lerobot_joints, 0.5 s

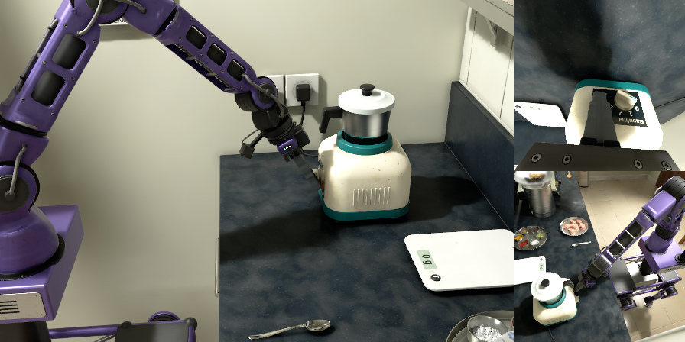R joints -30 32 -10 104 -19 18 39, 592 186 76, 49 0 -87, -1 100 0, 0. Torso joints 88. Camera 435 -931 727, 3 88 -48, 100 -5 -4
{"j1.pos": -30.2, "j2.pos": 32.3, "j3.pos": -10.1, "j4.pos": 104.2, "j5.pos": -19.0, "j6.pos": 17.6, "j7.pos": 39.2, "grip.pos": 0, "t1.pos": 88.1}

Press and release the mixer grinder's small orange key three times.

{"j1.pos": -31.7, "j2.pos": 31.2, "j3.pos": -11.3, "j4.pos": 106.0, "j5.pos": -19.5, "j6.pos": 16.6, "j7.pos": 40.2, "grip.pos": 0, "t1.pos": 88.2}
